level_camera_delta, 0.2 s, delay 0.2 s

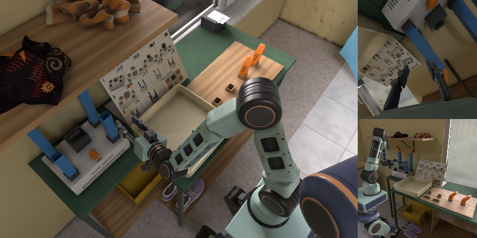R -188 848 529, -62 25 75, -78 -35 -52, 56. Base. Camera 1095, 0 84 54, 100 0 0

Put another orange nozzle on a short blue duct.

R570516571488521525500 B500500500
